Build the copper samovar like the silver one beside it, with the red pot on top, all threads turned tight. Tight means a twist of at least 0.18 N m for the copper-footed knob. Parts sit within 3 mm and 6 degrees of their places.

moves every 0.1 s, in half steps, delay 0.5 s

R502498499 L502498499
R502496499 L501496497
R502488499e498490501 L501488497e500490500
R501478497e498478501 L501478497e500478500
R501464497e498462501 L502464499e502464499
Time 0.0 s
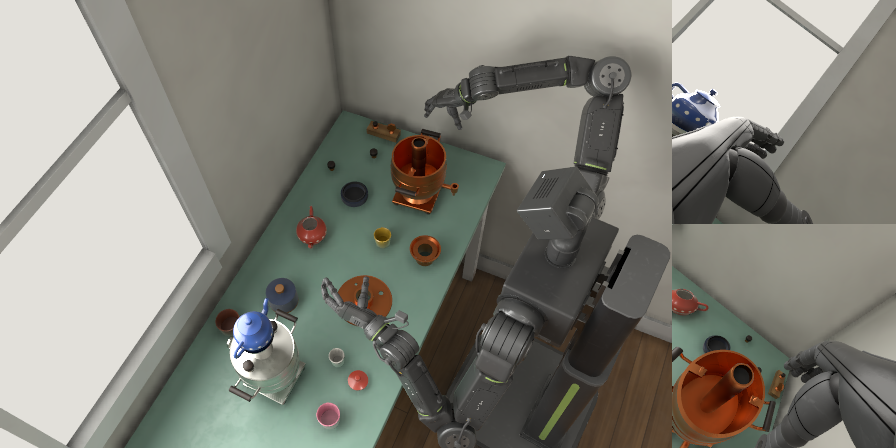C557 R545849553500600500416500555081t513490603i518589604m503590605r489590602l476588586e641804539 L477847431484499599594530516081t513510603i518411604m503411605r489410602l476412586e539916362

R501450497e500452500 L502450499e500452500
R502438499e499442498 L502438499e494442502
R502430499e499438498 L502430499e488438502
R502432499e499440498 L501432497e492440503
R501434497e499440498 L501434497e494440502
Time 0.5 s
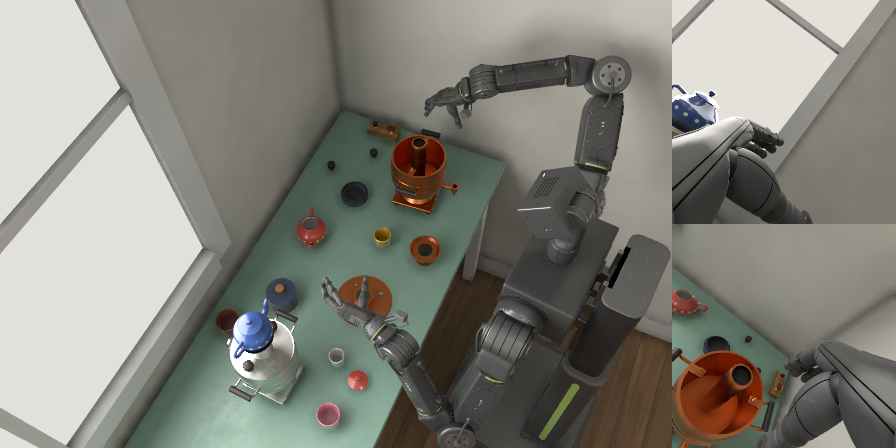C557 R545847554500600500416500555081t513490603i518589604m503590605r489590602l476588586e641801539 L477845431484499599594529516081t513510603i518411604m503411605r489410602l476412586e539913362

R501436497e500440500 L501438497e498440501
R503438497e500440500 L502438499e498440501
R504438499e500440500 L504438499e498440501
R502442499e500442500 L504442499e502442499
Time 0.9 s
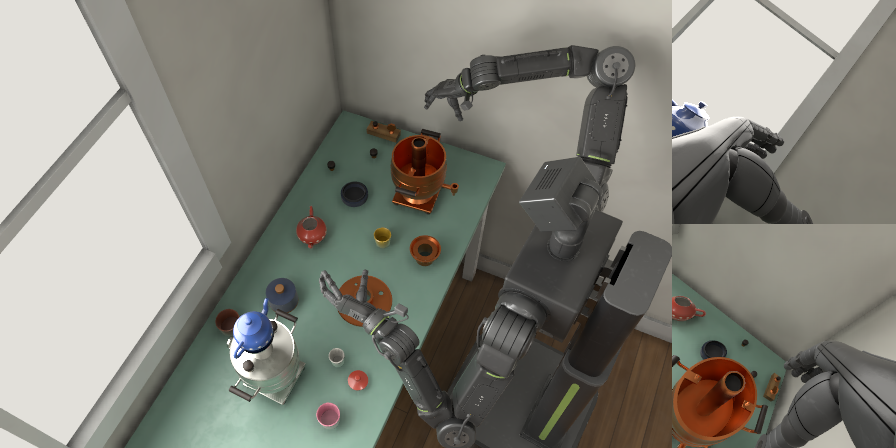C557 R545838554500600500416500555081t513490603i518589604m503590605r489590602l476588586e641792539 L477835431484499599594529516081t513510603i518411604m503411605r489410602l476412586e537904362

R502442499e498442501 L504442499e500442500
R502444499e498442501 L501444497e502444499
R501442497e498442501 L501442497e500444500
R501440497e498442501 L501442497e498442501
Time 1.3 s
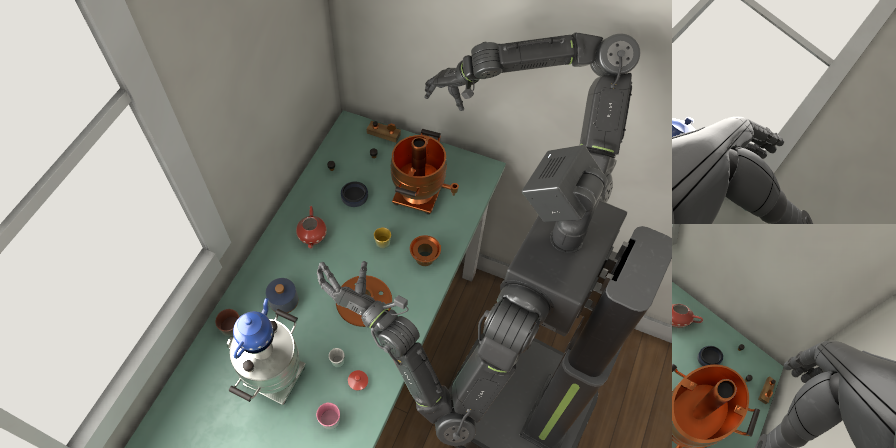C557 R545828553500600500416500555081t513490603i518589604m503590605r489590602l476588586e641783539 L477825431484499599594529516081t513510603i518411604m503411605r489410602l476412586e537895362

R501442497e498444501 L502444499e501444502
R502444499e498444501 L502444499e503444501
R502444499e500442500 L502442499e501444502
R504442499e500442500 L502442499e500442500
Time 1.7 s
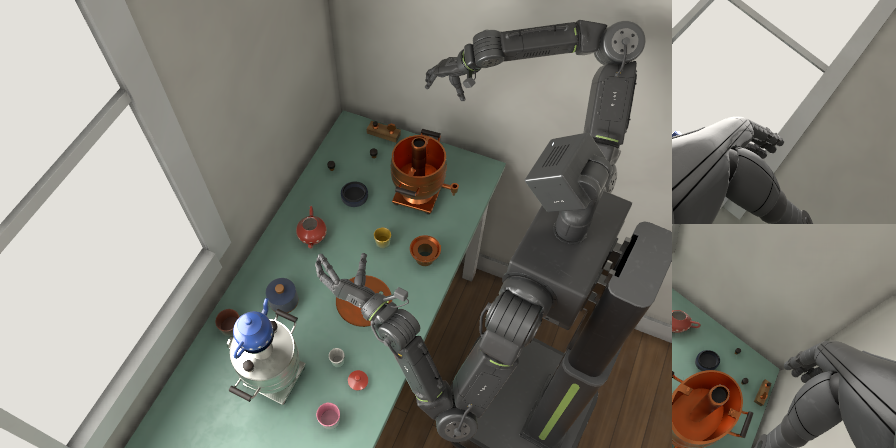C557 R545819554500600500416500555081t513490603i518589604m503590605r489590602l476588586e641773539 L477816431484499599594529516081t513510603i518411604m503411605r489410602l476412586e537886362

R503440497e500442500 L501440497e498442501
R503442497e498442501 L501442497e500442500
R501442497e498442501 L503444497e502444499
R502448499e498444501 L504448499e506446500
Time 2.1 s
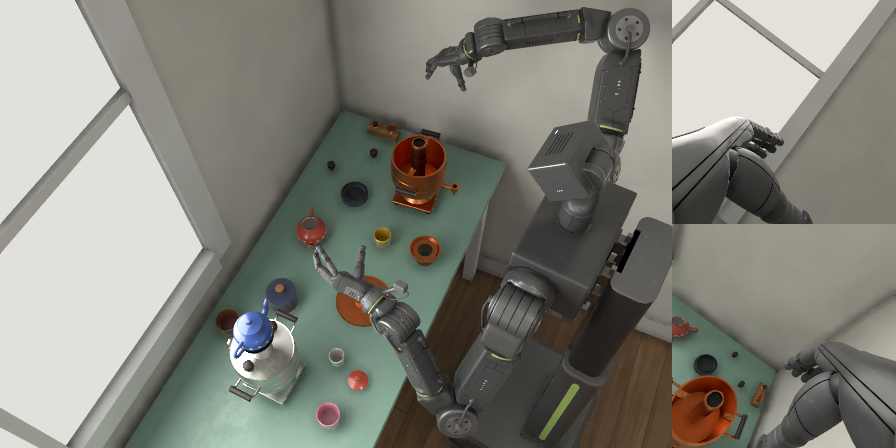C557 R545810554500600500416500555081t513490603i518589604m503590605r489590602l476588586e641765539 L477808431484499599594529516081t513510603i518411604m503411605r489410602l476412586e537877362

R502458499e499448503 L504458499e513452500
R502470499e499462503 L502470499e510464499
hold
hold
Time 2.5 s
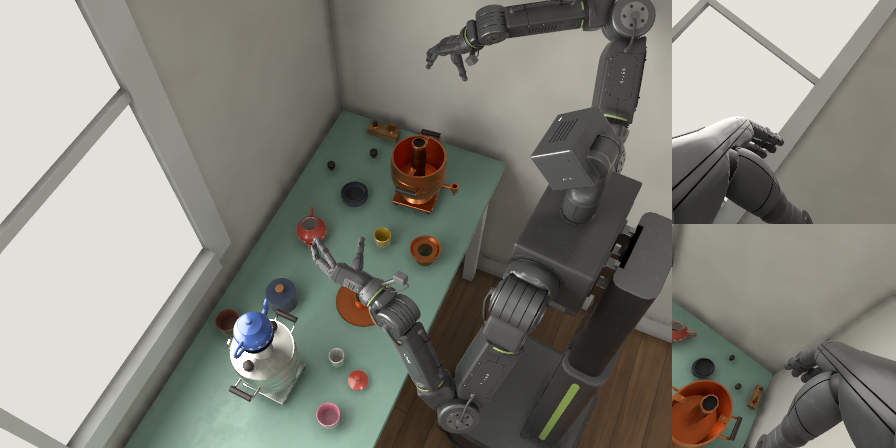C557 R545801553500600500416500555081t513490603i518589604m503590605r489590602l476588586e641756539 L477798431484499599594529516081t513510603i518411604m503411605r489410602l476412586e537868362

L501496497
hold
hold
hold
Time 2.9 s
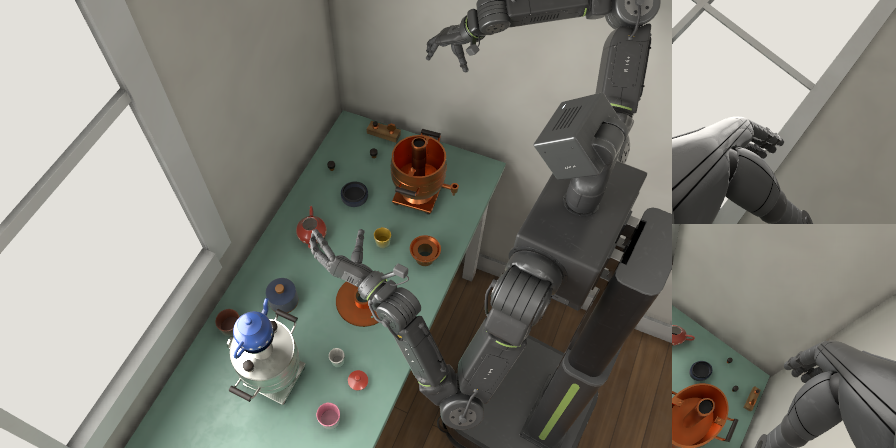C557 R545795554500600500416500555081t513490603i518589604m503590605r489590602l476588586e641749539 L477792431484499599594530516081t513510603i518411604m503411605r489410602l476412586e539861362

B501502501
B505511507
B512525517
B518538525
B521544529
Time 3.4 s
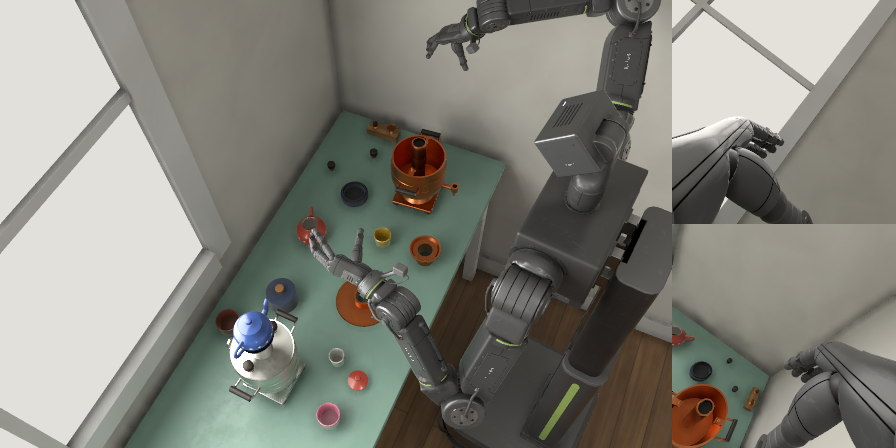C557 R545794554500600500416500555081t513490603i518589604m503590605r489590602l476588586e641749539 L477792431484499599594529516081t513510603i518411604m503411605r489410602l476412586e539861362

B520542527
B515533521
B508517512
hold
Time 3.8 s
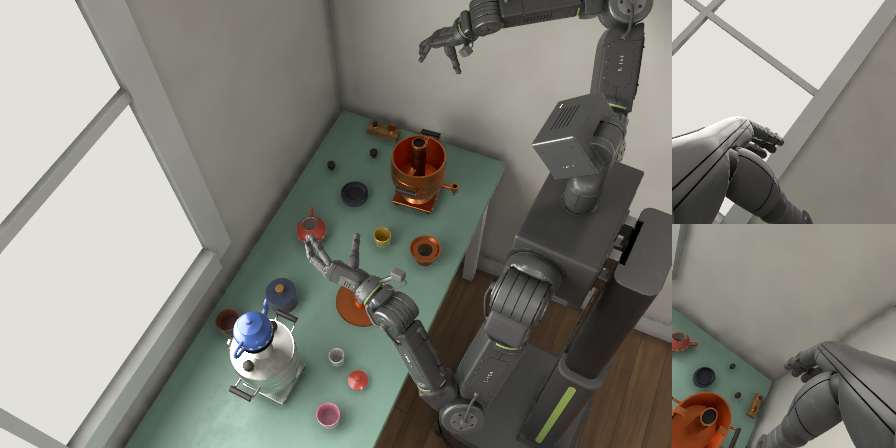C557 R534794547499600500414500551081t513490603i518589604m503590605r489590602l476588586e627748535 L471791422479499598593530520081t513510603i518411604m503411605r489410602l476412586e534861353

hold
hold
hold
hold
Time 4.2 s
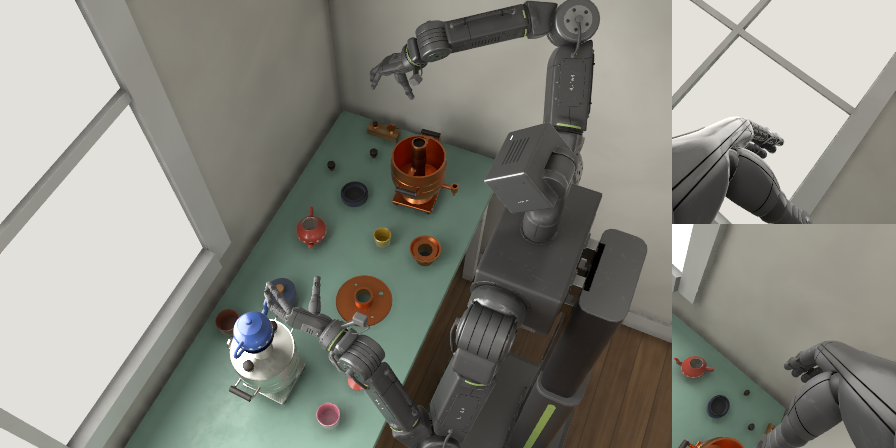C557 R508794530501600501411501545081t513490603i518589604m503590605r489590602l476588586e608749528 L453793401473498596592528526081t513510603i518411604m503410605r489410602l476412586e525861341

hold
hold
hold
hold
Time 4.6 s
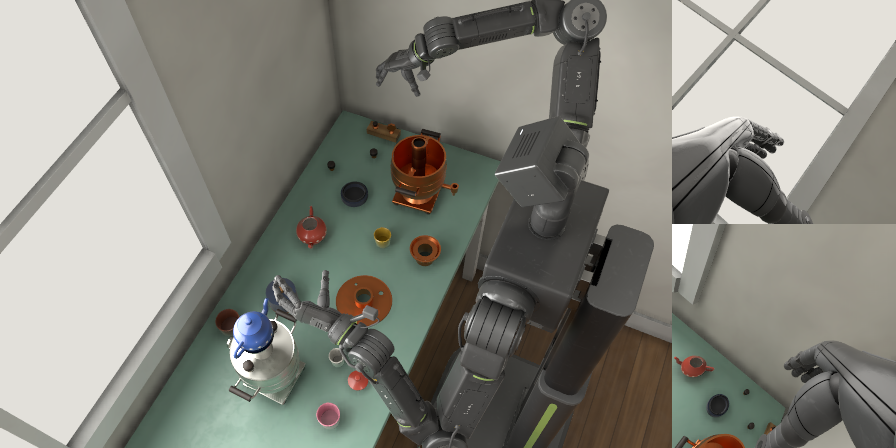C557 R513794534500600500411500546081t513490603i518589604m503590605r489590602l476588586e608749528 L458791405474499596592530526081t513510603i518411604m503411605r489410602l476412586e526861341

hold
hold
hold
hold
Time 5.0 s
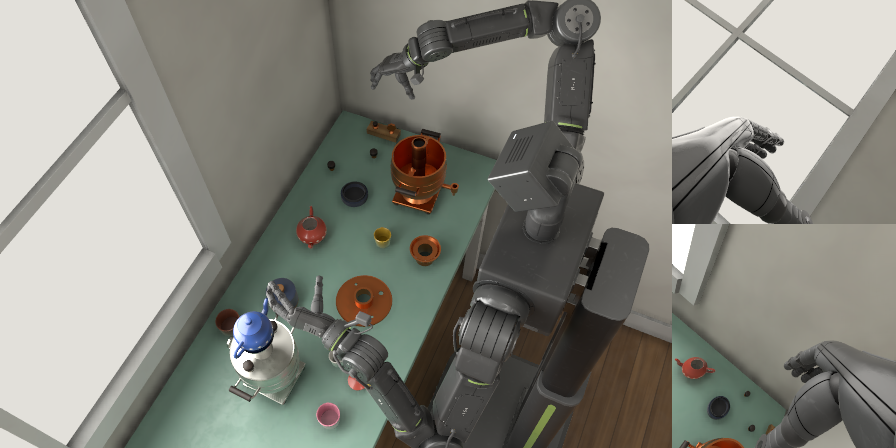C557 R511794532500600500411500545081t513490603i518589604m503590605r489590602l476588586e608749528 L456792403473499596592529526081t513510603i518411604m503410605r489410602l476412586e525861341

R504498499
R508500506497502503500
R512502517492508507500
R518504534486516515500
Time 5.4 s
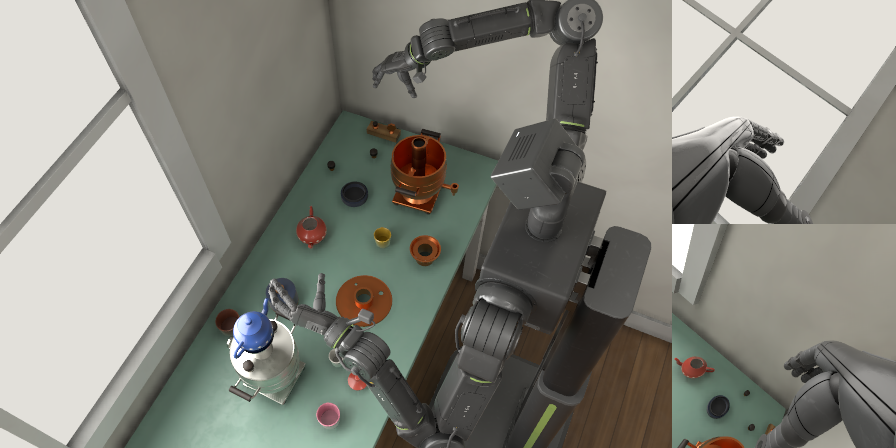C557 R511794533500600500411500545081t513490603i518589604m503590605r489590602l476588586e608749528 L457792404473499596592529526081t513510603i518411604m503410605r489410602l476412586e525861341

R526510550476524523500
R535520564468532530500
R539536571457536536500e570602537
R537552570447540542500e568626538
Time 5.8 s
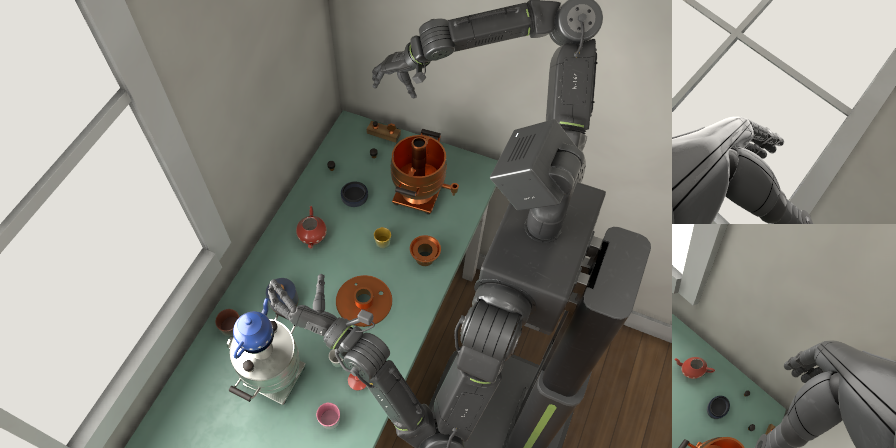C557 R512794533499600499411500546081t513490603i518589604m503590605r489590602l476588586e609750529 L457792404473499596592529526081t513510603i518411604m503410605r489410602l476412586e525861341

R525570559438540547500e561652536
R505586539430538549500e547678533
R480598511424532549500e522696526 Le498502501
R455608479421522546500e497704516
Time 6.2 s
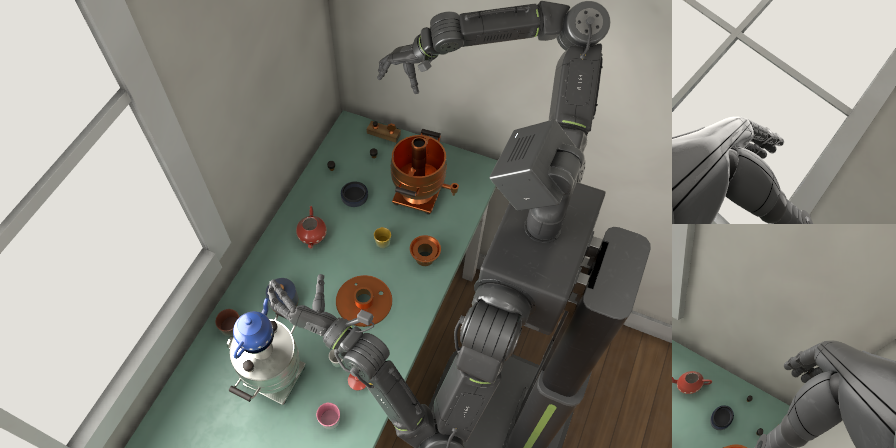C557 R516797542484597485420496560081t513490603i518589604m503590605r489590602l476588586e618760533 L457792404474499596592529526081t513510603i518411604m503410605r489410602l476412586e525861341

R432626449433510538500e463710504
R417658425457494521500e435710489
R411688401487478506500e414700472
R409704375513462495500e399680458
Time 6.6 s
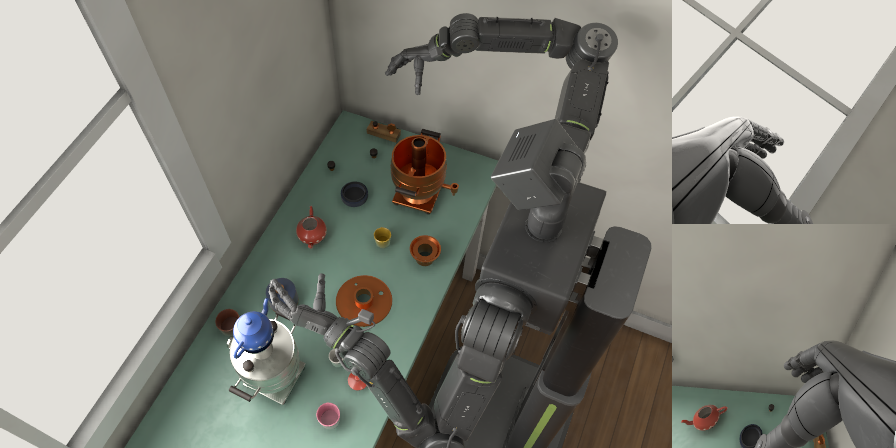C557 R517808549454579458435502576081t513490603i518589604m503590605r489590602l476588586e626786539 L457792404474499596592530526081t513510603i518411604m503410605r489410602l476412586e525861341

R408696350528454490500e393658446
R413670333535450492500e390634438
R423636330536450494500e396610436
R434604339535454497500e405586439
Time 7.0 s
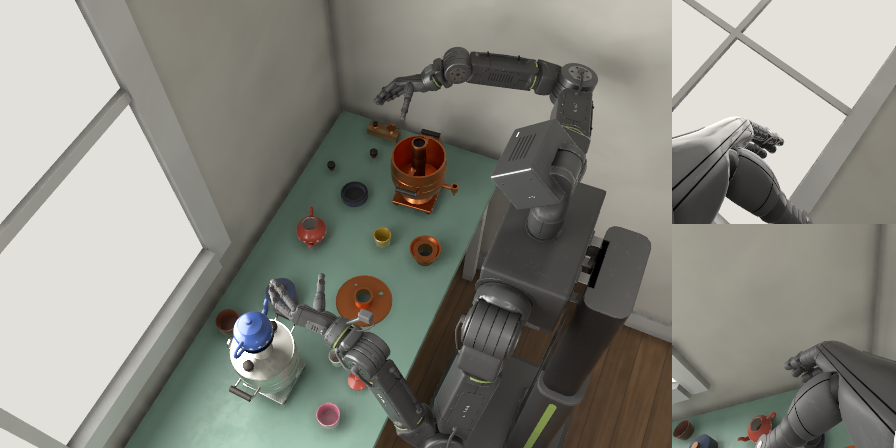C557 R506831540444556439434514574081t513490603i518589604m503590605r489590602l476588586e619819539 L457792404473499596592529526081t513510603i518411604m503410605r489410602l476412586e525861341

R448574361529460499500e421564447
R462548395523468500500e439544457
R477528432515480501500e461526471
R490512463
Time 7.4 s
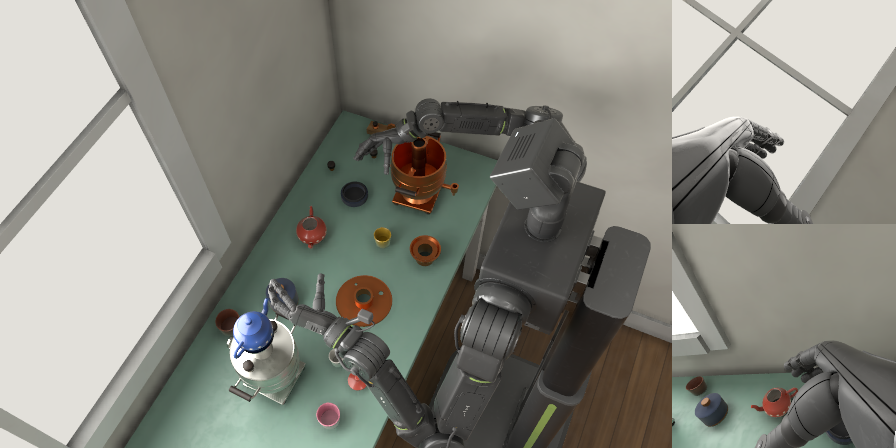C557 R492860516462567436418507557081t513490603i518589604m503590605r489590602l476588586e602842530 L457792404473499596592529526081t513510603i518411604m503410605r489410602l476412586e525861341

R499504484503496501500
R502500495
hold
hold
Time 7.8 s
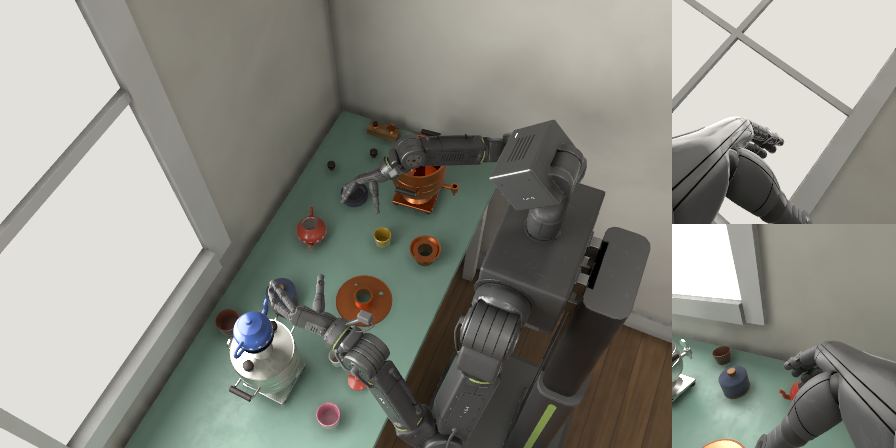C557 R485870498474576440409501540081t513490603i518589604m503590605r489590602l476588586e592850522 L457792403473499596592529526081t513510603i518411604m503410605r489410602l476412586e525861341

hold
hold
hold
R504498501
hold
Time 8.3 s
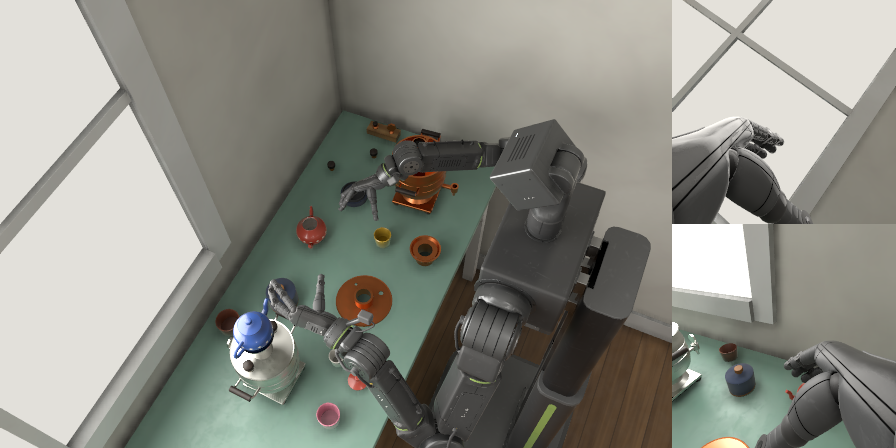C557 R485871496475576441408500539081t513490603i518589604m503590605r489590602l476588586e591851521 L457792404473499596592529526081t513510603i518411604m503410605r489410602l476412586e525861341

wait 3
Rr500498500
Ri501500500m501500500r500479500l501492504
Ri502500500r501453487l503466504
Rm502500500r502449465l506447486
Rr502466454l505455465
Rr501489468l503477463
Rr501499485l500497477
Rr500500496l500500493
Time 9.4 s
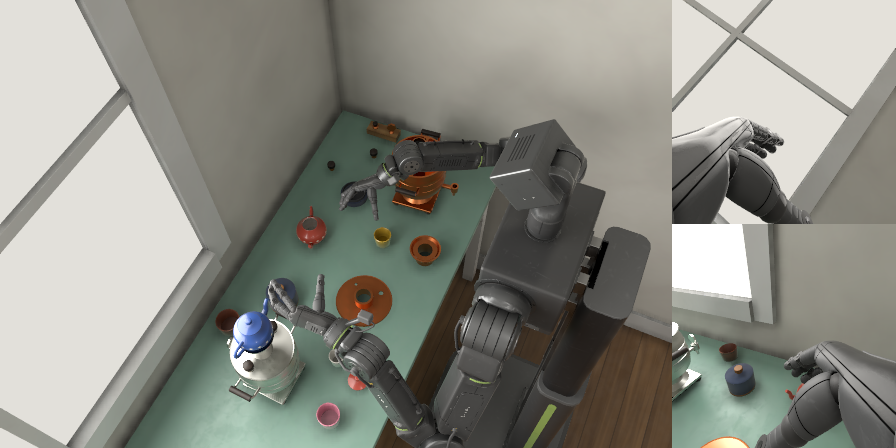C557 R485871496475576441408500539081t513490603i518589604m504590605r489578603l477584588e591851522 L457792404473499596592529526081t513510603i518411604m503410605r489410602l476412586e525861341

R503502497t500503501i500498501m500497500l500501496
R506520485502504499500t500511503i500492502m500494501r500500498
R507544470504510499500t500502501i500498501m500498500r500500499
R509576452506522498500t500513503i500493502m500493501r500500499l501500498
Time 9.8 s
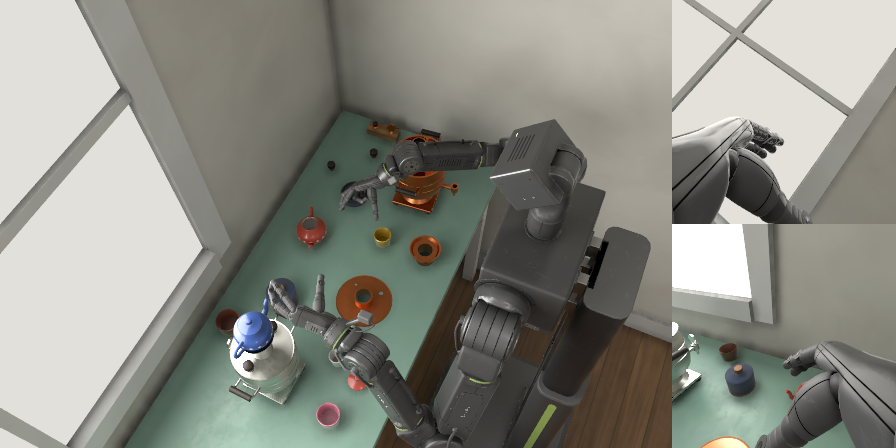C557 R485871496475576441408500539081t513490603i520589604m505590605r491534559l482532556e591851522 L457792404473499596592529526081t513510603i518411604m503410605r489410602l476412586e525861341

R511600439508530497500t500496499i500503499m500501499l501500500
R513618432508536497500
R514626430506536498500r500500501
R515632432502528499500
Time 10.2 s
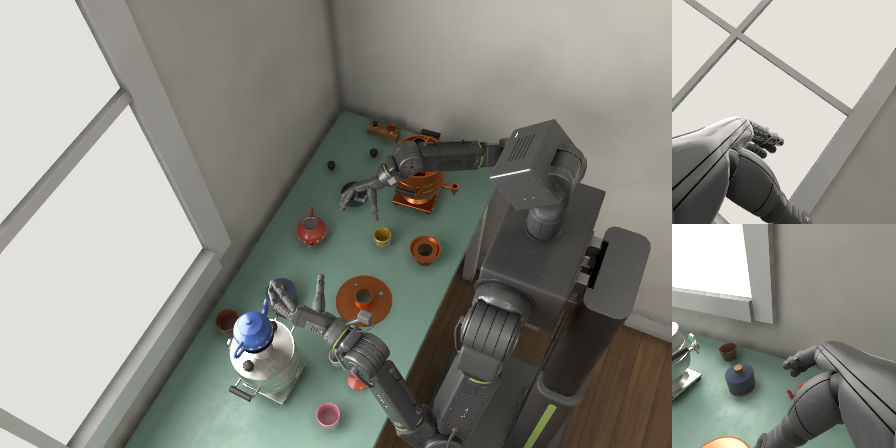C557 R485872495475577441408500540078t513495605i520584606m505586606r492534555l482533551e592852520 L457792404473499596592529526081t513510603i518411604m503410605r489410602l476412586e525861341

R514634436499518503500
R515634440495506504500
R515626446495500504500
R515606457495498504500
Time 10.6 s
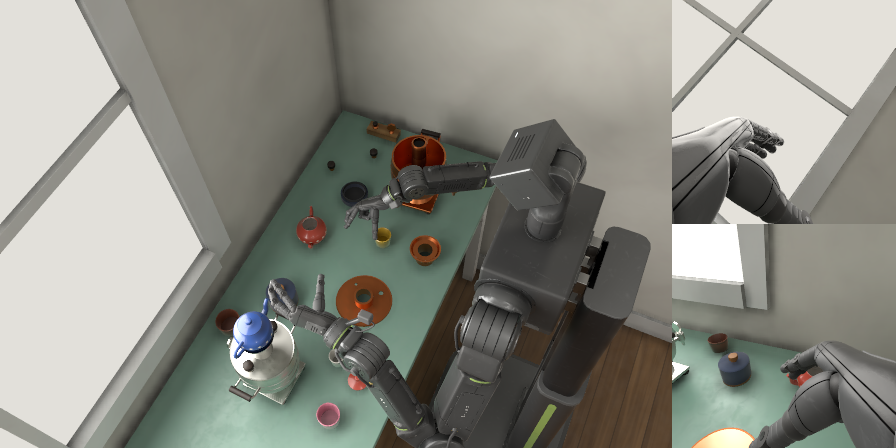C557 R486888486467579448415500553078t513494605i519583606m505586605r492534555l482533550e595863506 L457792404473499596592529526081t513510603i518411604m503410605r489410602l476412586e525861341

R512582466497500503500
R508550480
hold
hold
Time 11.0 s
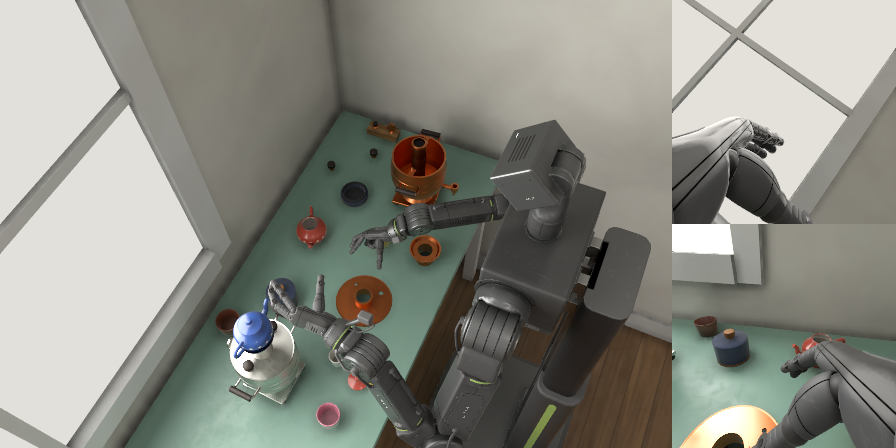C557 R488909477462578451421500561081t513492604i519583606m505586605r492534556l482533551e598869492 L457792403473499596592529526081t513510603i518411604m503410605r489410602l476412586e525861341

hold
hold
R500500500t500502500m500499500
R492510490t500506500i500499499m500494500
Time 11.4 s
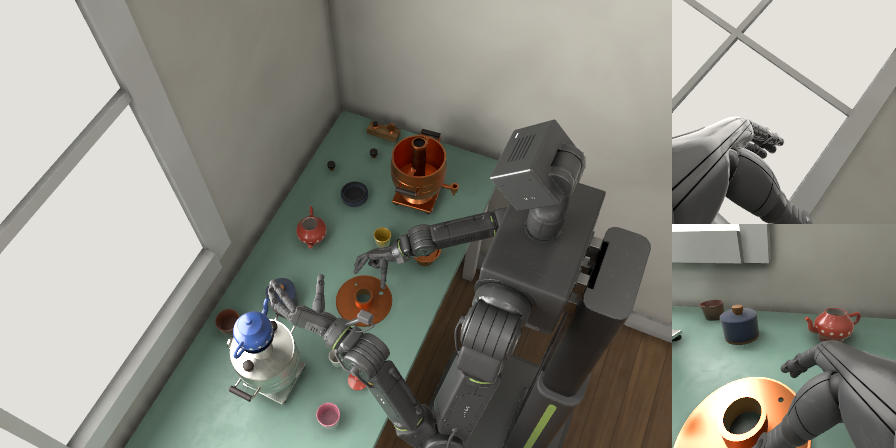C557 R489921471461577449420500561081t513492604i519583606m505586605r492534556l482533551e598871487 L457792403473499596592529526081t513510603i518411604m503410605r489410602l476412586e525861341

R484522478t500506500i500499499
R476534468t500506500i501500499m500494500
R473540463t500506500i501502498m500494500
R476540466t500506500i501503498m500494500
R480534471t500506500i500505498m500495500
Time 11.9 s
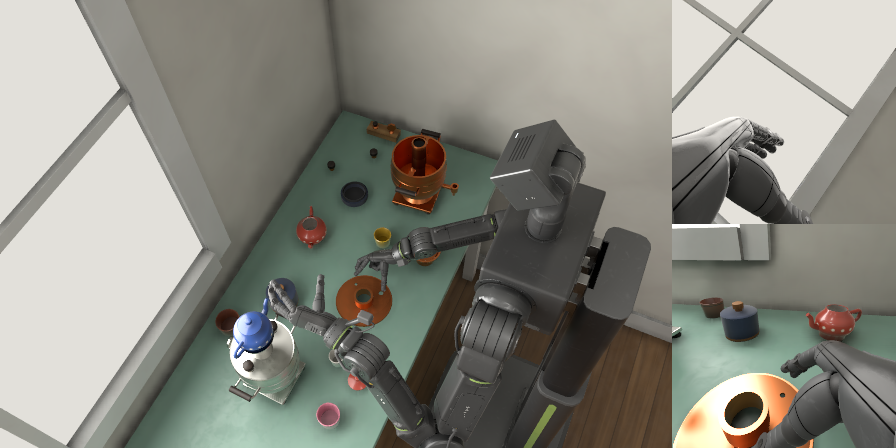C557 R489922471461577449421500561079t513493604i519583606m505586605r492534556l482533551e597871486 L457792403473499596592529526081t513510603i518411604m503410605r489410602l476412586e525861341

R489524480t500506500i500508498m500495500
Rt500501500m500495500
Rm500495500
Rm500495500
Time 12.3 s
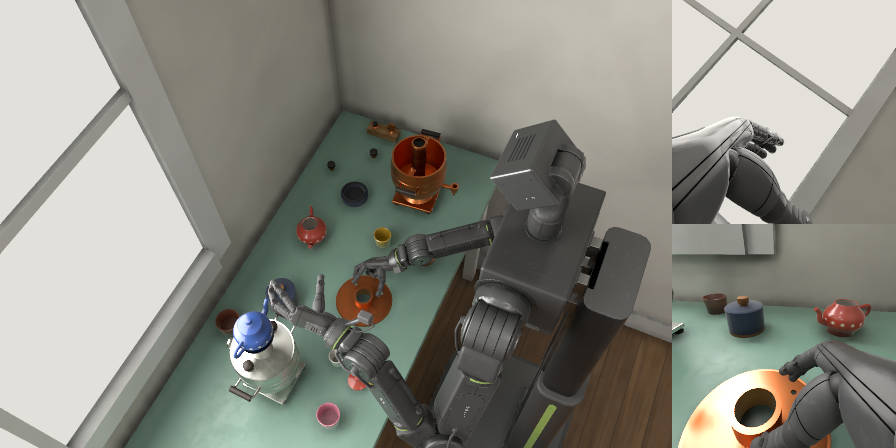C557 R485927467461577449421500561065t513501604i520579607m505578605r492534556l482533551e591872481 L457792403473499596592529526081t513510603i518411604m503410605r489410602l476412586e525861341

Rm500495500
Rt500503500m500500501
Rt501514500i500494502m500495500r500500498l500500498
Rt501526498i499488503m500490498
